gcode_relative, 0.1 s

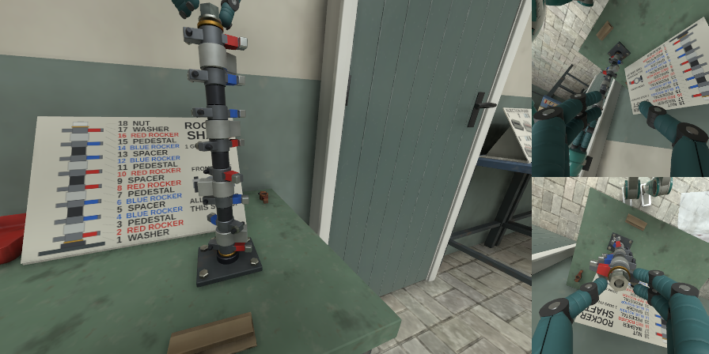R 407 -214 394, 1 0 -100, 5 100 0, 33, tips 0 -26 146, 12 24 147, -12 25 147. L 459 25 427, -4 -62 -79, 96 20 -20, 48, tips 0 33 146, 12 -32 146, -12 -32 146. Base. Head -46 17. Camera 161 -67 253, 67 -68 -30, -72 -70 0

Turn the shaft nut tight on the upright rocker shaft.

T1 G91 G1 X-0.1 Y0.1 Z-0.4 A0.1 B-0.1 C11.3 S33.2
T2 G91 G1 X0.0 Y0.0 Z0.0 A0.0 B0.0 C0.0 S47.8
